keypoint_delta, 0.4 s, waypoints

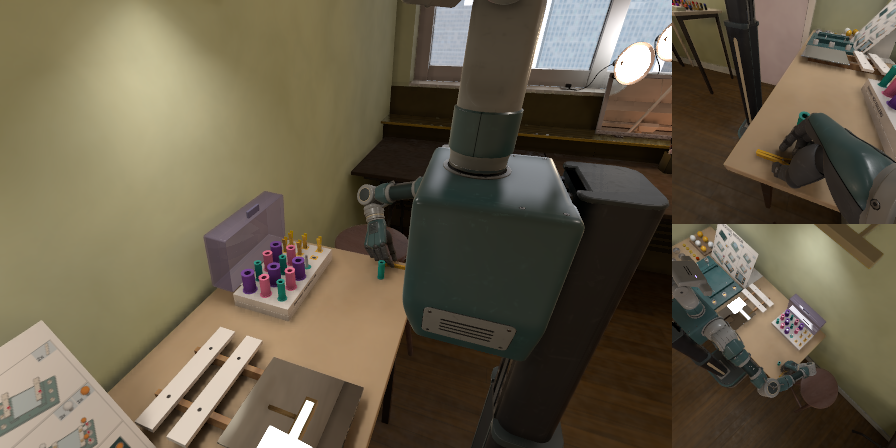R 175 664 930, 46 86 -19, -38 0 -92, 9, tips 15 30 125, 16 64 126, 7 44 74, -10 40 66, -21 39 60. Base. Camera 687, 0 49 87, 100 1 0

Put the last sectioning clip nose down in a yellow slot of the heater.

R501510499496501492503501509t500509500i501488500m500500500r500500500l500500500 B500500500
